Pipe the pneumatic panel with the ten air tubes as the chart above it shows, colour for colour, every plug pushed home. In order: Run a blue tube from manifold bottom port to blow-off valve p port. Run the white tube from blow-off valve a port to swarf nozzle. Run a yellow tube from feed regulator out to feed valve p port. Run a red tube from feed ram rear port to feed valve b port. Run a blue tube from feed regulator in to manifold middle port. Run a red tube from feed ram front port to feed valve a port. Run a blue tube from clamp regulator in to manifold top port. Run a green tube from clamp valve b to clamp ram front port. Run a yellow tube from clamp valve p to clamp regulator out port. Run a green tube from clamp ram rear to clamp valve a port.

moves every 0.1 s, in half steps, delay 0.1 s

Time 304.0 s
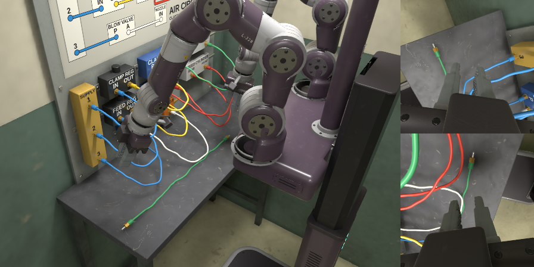C536 R536672528485598514594519472023e564547513 L451661436457590503459477588023e513548429

R526570502521530488500 L525594460492462501500
R524570500521530488500 L523596460494462499500
R524568500521528488500 L523594462494464499500
R522564502521526488500 L521590464494466501500
R517560507519524488500 L518584470494468501500
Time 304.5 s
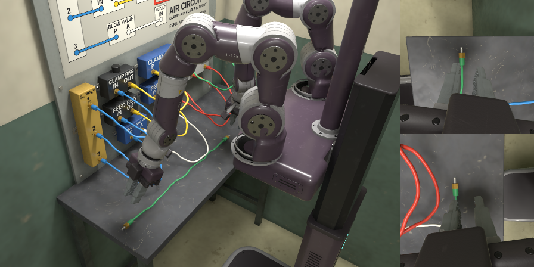C536 R543693528505593537584516449023e542570506 L457690425461590482429482568023e500571432

R499552514513518493500 L507570485496476500500
R480542522508512495500 L494554499496484500500
R466530529504506498500 L483536511
R459520532 L477522518
R466512525 L481512516500498502500
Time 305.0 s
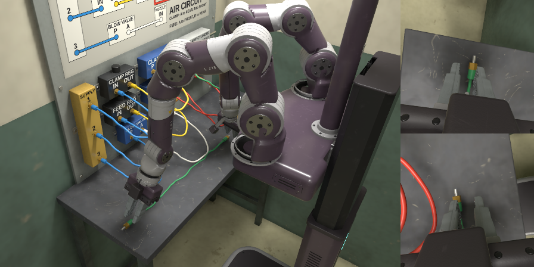C536 R538703534514589543579516441023e532581507 L455703424464590474420484558023e492583435

R479506516e493506509 L489506511e501512506
R491502507
hold
hold
hold
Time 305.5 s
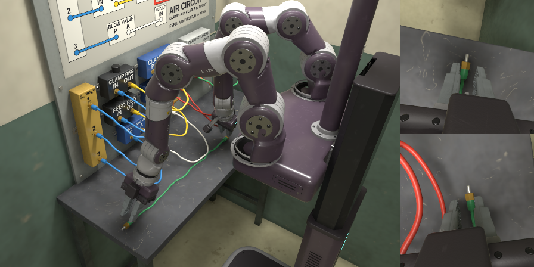C536 R534705536514589543580516442023e530584511 L453704426463589474420484558023e491586437

R502510502500502502500 L500510502
R502522504500504502500 L500520504
R502528504500504500500 L500526504500500498500
R502528502 L502526502
R500524500 L502522500
